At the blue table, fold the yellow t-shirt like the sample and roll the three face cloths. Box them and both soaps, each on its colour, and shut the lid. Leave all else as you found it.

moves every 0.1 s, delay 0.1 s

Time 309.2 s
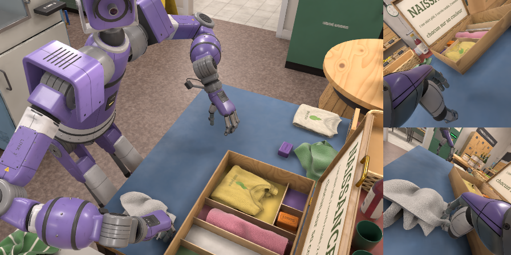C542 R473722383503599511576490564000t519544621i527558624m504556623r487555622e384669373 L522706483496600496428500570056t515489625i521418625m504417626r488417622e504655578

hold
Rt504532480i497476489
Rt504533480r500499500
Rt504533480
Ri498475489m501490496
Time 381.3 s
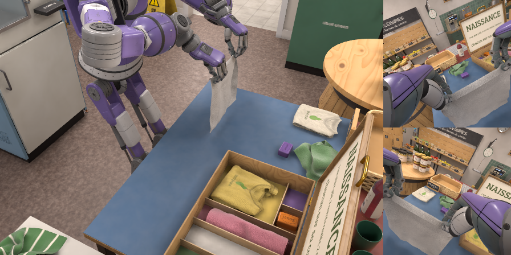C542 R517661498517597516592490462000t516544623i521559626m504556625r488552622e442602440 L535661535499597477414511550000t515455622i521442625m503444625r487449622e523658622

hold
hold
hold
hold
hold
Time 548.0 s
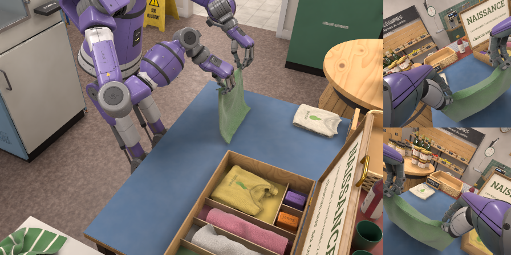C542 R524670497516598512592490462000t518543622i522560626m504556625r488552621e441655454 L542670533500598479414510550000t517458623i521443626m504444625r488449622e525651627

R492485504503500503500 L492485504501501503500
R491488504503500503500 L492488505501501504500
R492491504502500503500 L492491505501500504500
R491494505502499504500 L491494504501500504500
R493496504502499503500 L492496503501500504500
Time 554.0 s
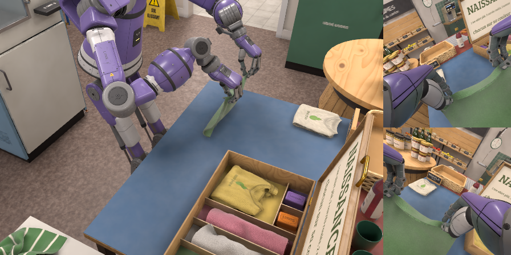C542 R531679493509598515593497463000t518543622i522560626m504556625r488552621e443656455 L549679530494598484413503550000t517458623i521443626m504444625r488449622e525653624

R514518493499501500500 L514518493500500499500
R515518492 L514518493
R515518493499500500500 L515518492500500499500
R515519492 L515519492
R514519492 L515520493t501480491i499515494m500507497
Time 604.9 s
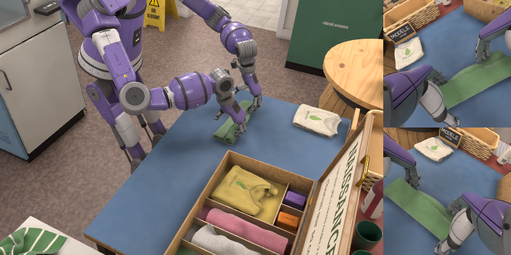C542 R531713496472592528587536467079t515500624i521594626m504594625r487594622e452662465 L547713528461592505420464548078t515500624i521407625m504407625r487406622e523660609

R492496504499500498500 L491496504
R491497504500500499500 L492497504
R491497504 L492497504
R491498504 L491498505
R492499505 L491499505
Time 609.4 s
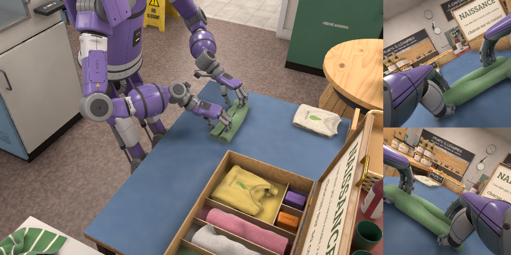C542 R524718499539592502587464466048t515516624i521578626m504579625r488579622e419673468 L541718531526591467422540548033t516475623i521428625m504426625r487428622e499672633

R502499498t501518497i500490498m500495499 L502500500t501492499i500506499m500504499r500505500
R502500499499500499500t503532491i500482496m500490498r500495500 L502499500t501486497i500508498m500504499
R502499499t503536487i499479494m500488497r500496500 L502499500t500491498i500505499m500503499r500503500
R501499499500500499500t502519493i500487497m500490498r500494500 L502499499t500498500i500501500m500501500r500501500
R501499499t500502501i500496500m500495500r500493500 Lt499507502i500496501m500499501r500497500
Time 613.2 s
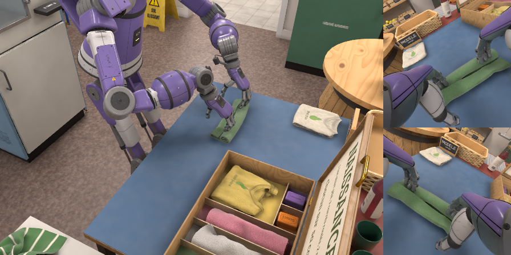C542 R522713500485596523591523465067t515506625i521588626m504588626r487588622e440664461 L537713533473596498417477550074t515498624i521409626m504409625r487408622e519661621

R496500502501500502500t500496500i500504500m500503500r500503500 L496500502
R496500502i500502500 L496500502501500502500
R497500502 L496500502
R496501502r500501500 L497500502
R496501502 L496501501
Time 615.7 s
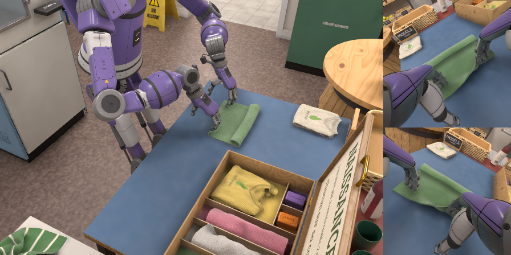C542 R509716507483596524590525465077t515501625i521593626m504592626r487593622e432666461 L524716539471596499417475550076t515499624i521408626m504408625r487407622e514664628

hold
hold
hold
hold
hold
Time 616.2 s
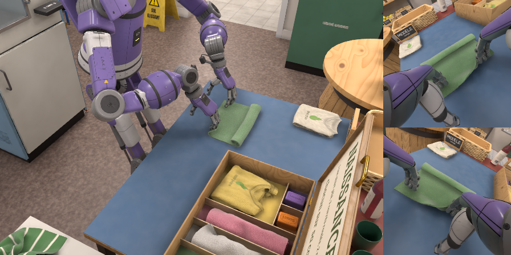C542 R508716507483596524590525465077t515501625i521593626m504592626r487593622e431666461 L524716539471596500417475550076t515499624i521408626m504408625r487407622e514664628

R498497501499500499500t500502500r500497500 L497497501499500499500t500499500i500501500m500501500r500501500
R495494502499500498500t501512500i500494500m500497499r500495500 L495494502498500497500t500497500i500502500m500503500r500502500
R493492503498500496500t500503500i500496500m500497500r500497500 L494491503498500496500t500494500m500502500r500503500
R495491502498500494500t500510500i500494500m500496500r500496500 L495490503497500495500t501484500i500508500m500505500r500503500
R499490501497500492500t500498500i500500499m500499500r500499500 L498491501495500493500t500498500i500501500m500501500
R502491499496500490500m500499500 L502492499494500491500t500503500i500501500m500501500r500502500
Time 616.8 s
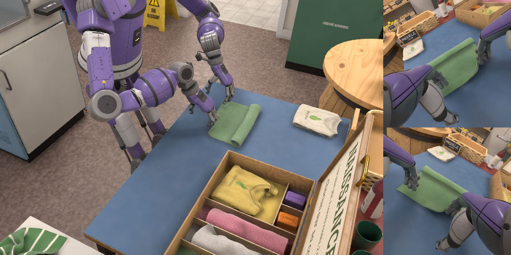C542 R506713508488597521592519465065t515508625i521588626m504589625r487589622e428666461 L522713540476597496416481551065t515491624i521412626m504411625r487410622e512663631

R506492497495500488500i500501500 L506492497493500489500
R510494495495500488500i500498501r500499500 L510494495493500489500t500502500m500501500e498499505
R514496494495500488500t500505500i500495501m500499500r500494500e497500499 L513496493494500489500r500501500
R516499493496500490500t500500499i500499500m500498500r500499500 L516499491494500491500t500499500i500501500m500502500r500502500
R520500490497500491500t500504500i500499500 L519500489495500492500t500495500i500502500r500501500
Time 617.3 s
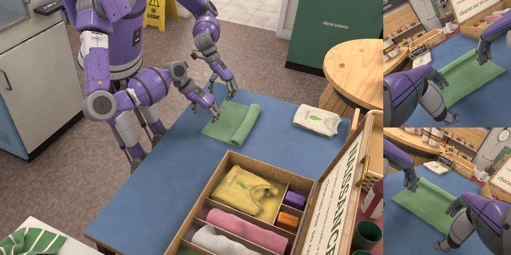C542 R512709506510599513593496464063t515508625i521585626m504588625r487585622e425666460 L527709537496599485414504552066t515493624i521413626m504412625r487412622e510664634

R524501489498500493500t500510499i500494499m500495499r500502500 L522501487496500494500t500499500m500502500r500501500
R528502488497500494500t500499500i500500499m500499500 L526502485496500494500t500495500i500502500m500502500r500501500
R530502487497500494500t500497500i500502500r500499500 L528502484496500494500t500501500r500502500
R529503487498500493500m500501500 L528502484496500494500t500501500
R528503487498500493500e512500502 L527503485497500495500e505501488
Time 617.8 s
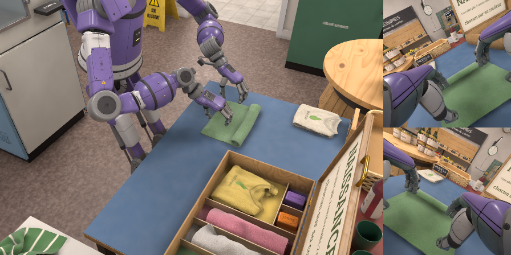C542 R526710500521597508592483465060t515510624i521585625m504585625r487586622e430668462 L540710530507597478416517551060t515490624i521415626m504415625r487414622e511665629

R524504488498500495500 L524504487497500496500e506500488
R523504489 L523504488498500497500
R520505489499500498500 L520505490499500498500
R519505490 L519505491499500498500
R514505492 L514505493
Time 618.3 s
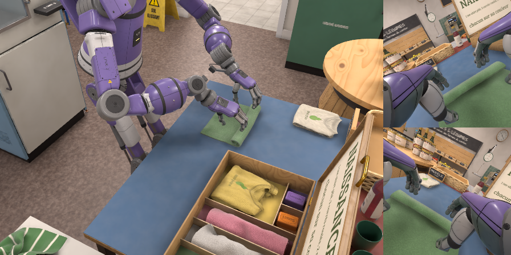C542 R537712495527596506591477465061t515509624i521585625m504585625r487586622e435667463 L552712524512596475417524550061t515491624i521415626m504415625r487415622e514665624

R510504495500500499500 L510504494499500499500
R505501498 L505502497
hold
hold
hold
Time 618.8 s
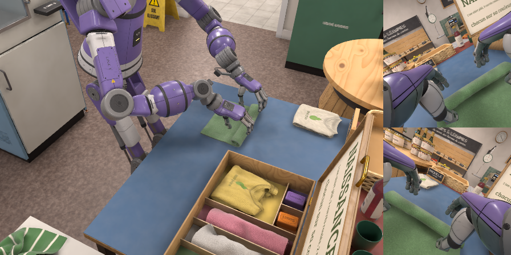C542 R542713492528596506591475465061t515509624i521585625m504585625r487586622e438668464 L556714522513596474417525550061t515491624i521415626m504415625r487415622e515666621

R503505498499500499500 L503504499
R505509497 L506508498
R506510497501500502500 L506510497501500502500
R505509498502501506500 L504509497503500504500
R503507499504500509500 L503507498505500508500
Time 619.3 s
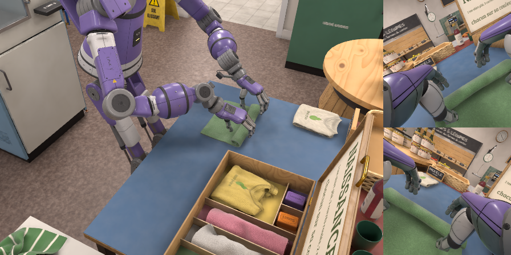C542 R544717491526596506591478465061t515509624i521585625m504585625r487586622e440668465 L558717521510596475417522551061t515491624i521415626m504415625r487415622e515666619

R502507499505500512500 L502507499507500511500
R502505498505500513500 L502505499507500512500
R502504500505500513500i500499500 L501504499508500512500
R501503500505500513500e518489498 L501503499508500511500e513488486
R500502500505500512500 L501501499507500511500
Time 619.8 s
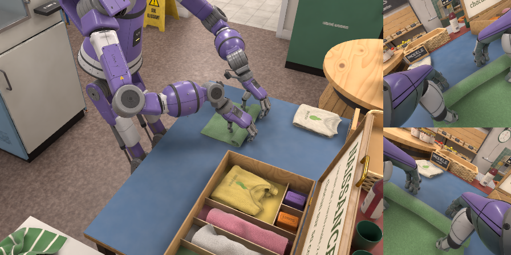C542 R544720491504599515593502464061t515509624i521584625m504585625r487586622e449664465 L558720521491599488414498552061t515491624i521415626m504415625r487415622e521662612

R498500501503500508500 L499500501504500507500
R495499503501500503500 L495499503
R492498504499500497500 L491499505498500497500
R490498505497500493500 L490497506496500494500
R489497505496500490500 L489497506495500491500
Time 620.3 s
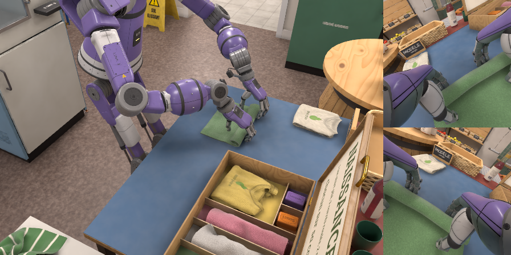C542 R541720492500599516593506464061t515509624i521584625m504585625r487586622e450662464 L556720522487599489415494552061t515491624i521415626m504415625r487415622e522660612

R490495505496500489500 L491496505494500490500
R489496505496500489500 L490496505494500490500
R490497505496500490500 L490496505494500491500
R491498505496500491500 L490497505494500492500
R491498505497500492500 L491499505495500493500
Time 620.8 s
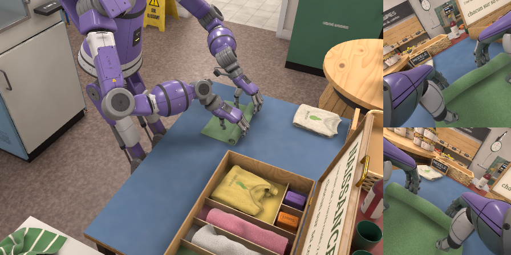C542 R537718495518598509592486464061t515509624i521584625m504585625r487586622e439666463 L551718525504598480415514551061t515491624i521415626m504415625r487415622e516664621

R490498505498500494500 L491499505497500494500
R490499505499500496500e489501499 L491498504498500496500
R491500504499500497500 L490499504498500498500
R491500505499500498500 L490500504499500498500
R491500505 L491501505
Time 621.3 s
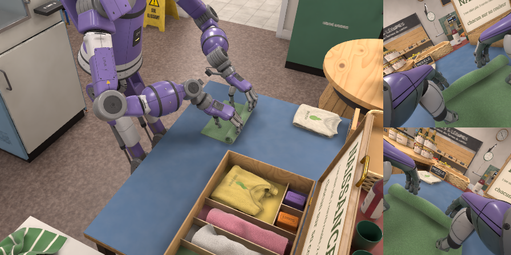C542 R532717497527596506591477465061t515509624i521584625m504585625r487586622e432668464 L547717527511596475417523550061t515491624i521415626m504415625r487415622e511667626

R491500505 L492501505500500500500e500499505
R491501504500500501500 L492501505500500501500
R492501504 L492500504
R492500504501500502500 L491500504501500502500
R491501504501500503500 L491501504502500502500
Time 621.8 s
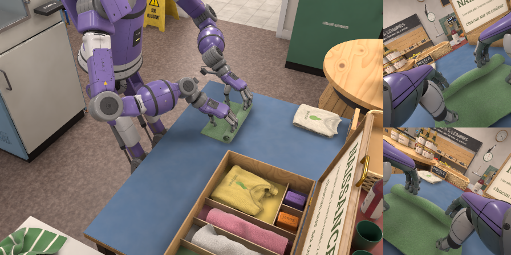C542 R527717499527596506591477465061t515509624i521584625m504585625r487586622e429669464 L542717529512596475417523550061t515491624i521415626m504415625r487415622e510667629

R492501504501500503500 L492501504502500502500
R492501504501500502500 L492501504502500502500
R494501504501500502500 L494501503501500502500
R495501503 L495501503501500502500
hold
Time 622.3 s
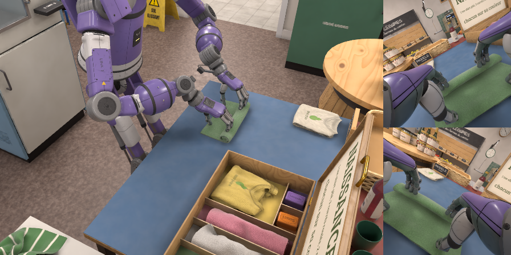C542 R523717501523597508592482464061t515509624i521584625m504585625r487586622e427669464 L538718531508597477416519551061t515491624i521415626m504415625r487415622e509667630

R499500500 L499500501
hold
hold
R500500500501500501500 L500500500500500501500
R500501500501500502500 L499501500
R500501500501500503500 L499501500501500502500
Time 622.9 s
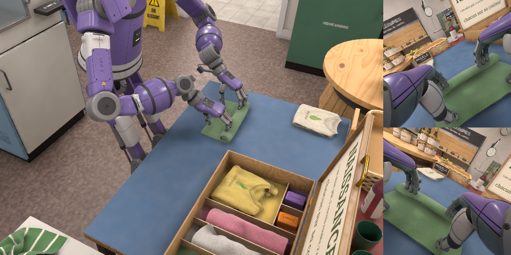C542 R523718501521597509592483464061t515509624i521584625m504585625r487586622e427669463 L538718531507597478416517551061t515491624i521415626m504415625r487415622e509667630

R500501500501500503500 L499502500502500503500
R500501500501500503500 L500501500502500503500
R500501500501500503500 L499501500502500503500
R500501500501500502500
hold
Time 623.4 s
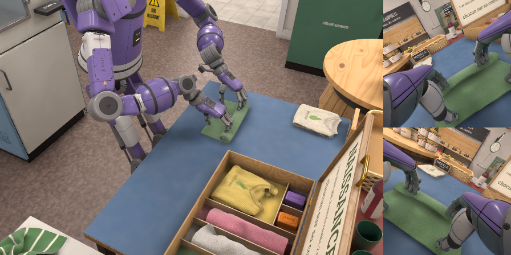C542 R523718501517598510593488464061t515509624i521584625m504585625r487586622e428669463 L537718531502598480415512551061t515491624i521415626m504415625r487415622e510666629

R500500500500500499500 L500500501500500499500
R500499501499500497500m500499501 L500499501499500498500
R499499501499500497500 L499499501498500497500
R499499500499500497500 L500499500498500497500
R500499500498500496500 L500499500498500497500
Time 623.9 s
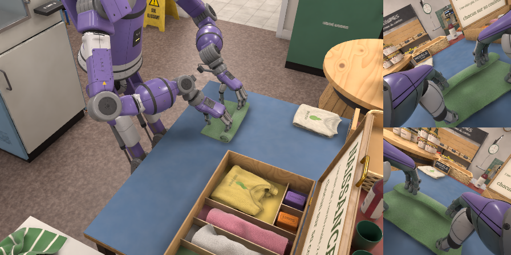C542 R523718502519598509592485464061t515509624i521584625m504585626r487586622e427669463 L537718532505598479415515551061t515491624i521415626m504415625r487415622e510667630

R500499500498500496500 L500499500498500497500
R500499500499500497500 L499499500498500497500
R499498500499500497500m500500499e498498499 L500498500498500497500
R500498500499500497500 L500498500498500497500
R500498500499500497500 L500499500498500497500
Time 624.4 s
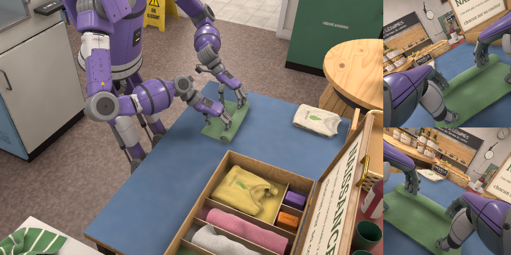C542 R523717502526596507591478465060t515509624i521584625m504584625r487586622e425670464 L537717532510596476416522550061t515491624i521415626m504415625r487415622e508667631

R500500500499500498500 L499499500
R500499500499500498500 L500498500499500498500
R500498500 L500498500
R500498500499500499500 L500499500499500499500
R500498500499500498500 L500498500499500499500
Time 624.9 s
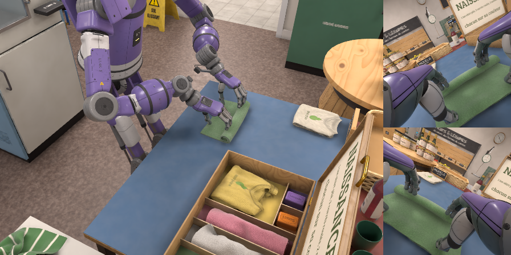C542 R523716501529596505590475465060t515509624i521584625m504584625r487586622e424670464 L537716531514595474417526550061t515491624i521415626m504415625r487415622e506668632

R500498500 L500498500499500498500
R499498500500500499500
R500499500500500499500 L500499500
hold
hold
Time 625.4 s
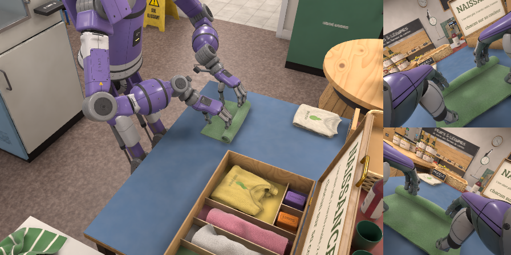C542 R523715501531595505590472465060t515509624i521584625m504584625r487586622e423670464 L537715531515595473418528550061t515491624i521415626m504415625r487415622e506668632

hold
R496500502t500503500i500499500m500499500r500498500 L497500502t500497500i500501500m500501500r500501500
R492500504t500510500i500495500m500497500r500496500 L493501504t501489500i500505500m500503500r500504500
R487501505t500501500i500499500m500500501 L489501506t500497500i500504500m500503500
R486502506500500501500t501513499i500492500m500495500r500495500 L488501507t500488498i500507499m500505499r500506500e498499507
R487502505t500501500i500498500m500498500r500498500 L490502506500500501500t499500500i500502500m500502500r500502500e499498506
